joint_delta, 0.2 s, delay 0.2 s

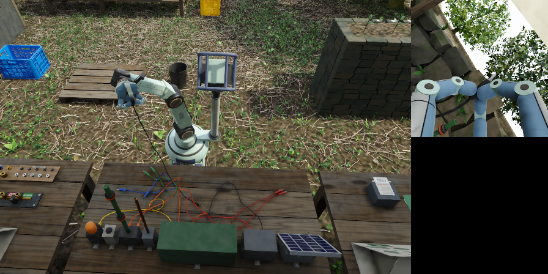R joints 61 0 46 108 74 4, 481 -112 690, 87 45 20, 30 -81 51, 6, tips 0 -13 132, 5 2 127, -11 8 133. Torso joints 26. Base. Camera 1263 189 1359, -67 -2 -74, -3 100 0

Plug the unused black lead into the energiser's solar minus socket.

R484498437508359526494t500508494i498499501m509492491 B500500500
